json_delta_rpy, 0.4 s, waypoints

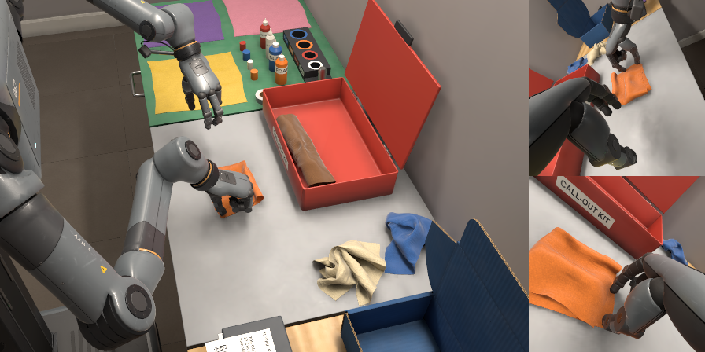R 471 -37 17, 0 0 -100, 100 -5 0, 20, tips 17 21 124, 26 71 125, 6 44 75, -13 40 67. L 453 204 102, 0 -1 -100, -39 92 -1, 66, tips 17 -5 124, 27 -88 124, 6 -88 125, -13 -40 66. Base. Camera 300 -844 971, 20 67 -72, 96 -28 1

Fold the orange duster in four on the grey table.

{"right": {"position": {"x": 1.8, "y": 0.0, "z": -3.0}, "rotation": {"roll": -0.2, "pitch": 0.6, "yaw": 0.8}, "grip": 0.11, "thumb": {"thumb_x": 0.0, "thumb_y": 6.7, "thumb_z": 0.0}, "index": {"index_x": -0.2, "index_y": -6.9, "index_z": 0.1}, "ring": {"ring_x": -0.1, "ring_y": 0.0, "ring_z": -0.3}}, "left": {"position": {"x": 0.4, "y": -0.2, "z": 0.0}, "grip": 0.68, "thumb": {"thumb_x": 0.2, "thumb_y": -0.4, "thumb_z": 0.0}, "index": {"index_x": 0.4, "index_y": -0.1, "index_z": 0.0}, "middle": {"middle_x": 0.0, "middle_y": -0.1, "middle_z": 0.0}, "ring": {"ring_x": -0.3, "ring_y": 0.1, "ring_z": -0.2}}}
